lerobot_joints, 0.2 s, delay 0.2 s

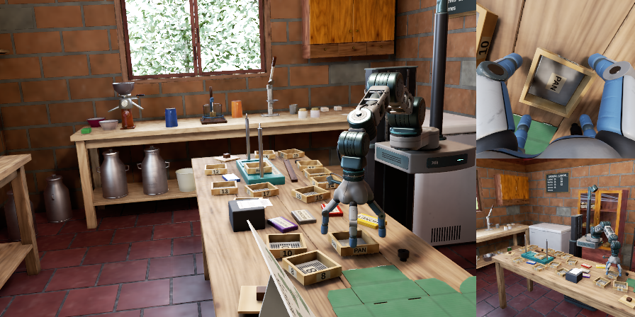R joints 54 -4 58 67 0 55 -113, 474 -518 57, 0 0 -100, 47 88 0, 144, tips 0 -82 158, 81 0 158, 0 81 158, -81 0 157. Torso joints 595. Base. Camera 1561 -1102 567, -95 22 -22, 23 97 -5
{"j1.pos": 54.3, "j2.pos": -3.9, "j3.pos": 58.2, "j4.pos": 67.2, "j5.pos": 0.0, "j6.pos": 54.5, "j7.pos": -112.5, "grip.pos": 90, "thumb_x.pos": 0.0, "thumb_y.pos": -82.0, "thumb_z.pos": 157.7, "index_x.pos": 81.3, "index_y.pos": 0.0, "index_z.pos": 157.9, "middle_x.pos": 0.0, "middle_y.pos": 81.4, "middle_z.pos": 157.9, "ring_x.pos": -81.5, "ring_y.pos": 0.0, "ring_z.pos": 157.3, "t1.pos": 594.8, "forward.pos": 0.0, "left.pos": 0.0, "turn_left.pos": 0.0}

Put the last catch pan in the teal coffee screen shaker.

{"j1.pos": 54.1, "j2.pos": -3.7, "j3.pos": 62.0, "j4.pos": 66.0, "j5.pos": 0.0, "j6.pos": 51.8, "j7.pos": -112.6, "grip.pos": 70, "thumb_x.pos": 0.0, "thumb_y.pos": -65.2, "thumb_z.pos": 157.7, "index_x.pos": 66.7, "index_y.pos": 0.0, "index_z.pos": 157.5, "middle_x.pos": 0.0, "middle_y.pos": 66.8, "middle_z.pos": 157.5, "ring_x.pos": -67.5, "ring_y.pos": 0.0, "ring_z.pos": 157.4, "t1.pos": 594.8, "forward.pos": 0.0, "left.pos": 0.0, "turn_left.pos": 0.0}
